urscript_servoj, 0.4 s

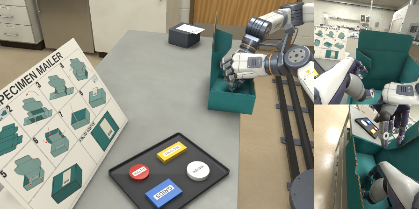R joints 70 23 -77 94 65 -60 11, 550 44 796, 0 0 -100, 52 85 0, 13, tips 14 26 123, 16 65 123, 6 43 72, -10 40 63, -21 39 57. L joints 44 52 -48 126 22 -58 100, 576 128 916, 42 -62 -66, -90 -35 -25, 31, tips 15 -14 124, 16 -76 126, 7 -44 74, -10 -40 66, -22 -40 59. Torso joints 569. Base. Camera 563 1031 1374, 23 -79 -57, -96 -28 0
servoj([1.2201, 0.4027, -1.3424, 1.6432, 1.1370, -1.0410, 0.1895]) # right
rq_move(220) # right
set_thumb([0.014, 0.026, 0.123]) # right
set_index([0.016, 0.065, 0.123]) # right
set_middle([0.006, 0.043, 0.072]) # right
set_ring([-0.010, 0.040, 0.063]) # right
set_little([-0.021, 0.039, 0.057]) # right
servoj([0.7699, 0.9032, -0.8344, 2.1972, 0.3830, -1.0107, 1.7430]) # left
rq_move(173) # left
set_thumb([0.015, -0.014, 0.124]) # left
set_index([0.016, -0.076, 0.126]) # left
set_middle([0.007, -0.044, 0.074]) # left
set_ring([-0.010, -0.040, 0.066]) # left
set_little([-0.022, -0.040, 0.059]) # left
set_torso([0.569])
set_base([0.000, 0.000, 0.0000])

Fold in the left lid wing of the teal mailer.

servoj([1.2076, 0.4042, -1.3467, 1.6406, 1.1287, -1.0261, 0.1891]) # right
rq_move(176) # right
set_thumb([0.016, 0.014, 0.124]) # right
set_index([0.015, 0.078, 0.125]) # right
set_middle([0.007, 0.043, 0.073]) # right
set_ring([-0.010, 0.041, 0.065]) # right
set_little([-0.021, 0.039, 0.058]) # right
servoj([0.7658, 0.8106, -0.8521, 2.1236, 0.2372, -1.0253, 1.7707]) # left
rq_move(168) # left
set_index([0.015, -0.080, 0.125]) # left
set_little([-0.021, -0.040, 0.060]) # left
set_torso([0.567])
set_base([0.000, 0.000, 0.0006])
